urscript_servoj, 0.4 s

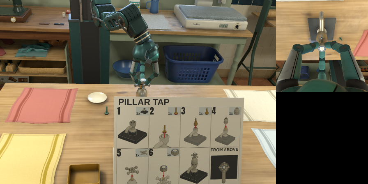R joints -15 34 80 24 -82 145, 579 178 216, -1 0 -100, -59 -80 0, 19, tips 0 -18 152, 15 9 152, -15 9 152. Torso joints 818. Base. Camera 1394 -32 716, -81 19 -55, 19 98 7
servoj([-0.2584, 0.5961, 1.4049, 0.4180, -1.4387, 2.5320])
rq_move(222)
set_thumb([0.000, -0.018, 0.152])
set_index([0.015, 0.009, 0.152])
set_middle([-0.015, 0.009, 0.152])
set_torso([0.818])
set_base([0.000, 0.000, 0.0000])

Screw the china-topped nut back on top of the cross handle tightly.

servoj([-0.2723, 0.5822, 1.4324, 0.3463, -1.4035, 2.6458])
rq_move(220)
set_thumb([0.000, -0.019, 0.152])
set_index([0.016, 0.009, 0.152])
set_middle([-0.016, 0.009, 0.152])
set_base([0.000, 0.000, -0.0002])
